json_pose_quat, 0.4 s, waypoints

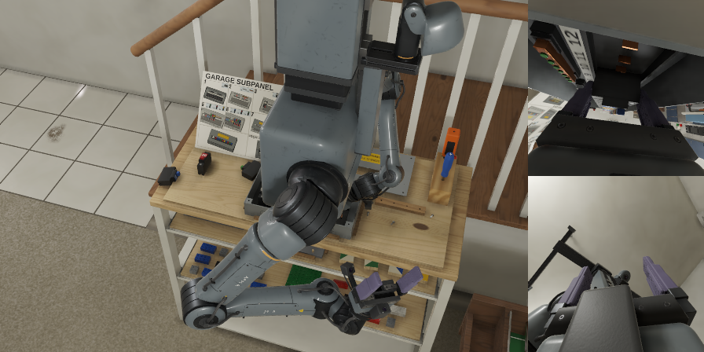R 240 -246 581, 38 0 92, 73 62 -30, 94. L -61 336 67, -71 -2 -71, 2 -100 0, 75. Base. Camera 248 -991 1625, -25 65 -72, 94 34 -3
{"right": {"position": [0.240, -0.246, 0.581], "rotation": [0.881, -0.087, 0.175, -0.430], "gripper": 0.094}, "left": {"position": [-0.061, 0.336, 0.067], "rotation": [0.004, 0.923, 0.010, -0.384], "gripper": 0.075}, "base": [0.000, 0.000, 0.000]}

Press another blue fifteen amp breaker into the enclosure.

{"right": {"position": [0.240, -0.246, 0.582]}, "left": {"position": [-0.062, 0.336, 0.062], "rotation": [0.004, 0.926, 0.011, -0.378], "gripper": 0.088}}
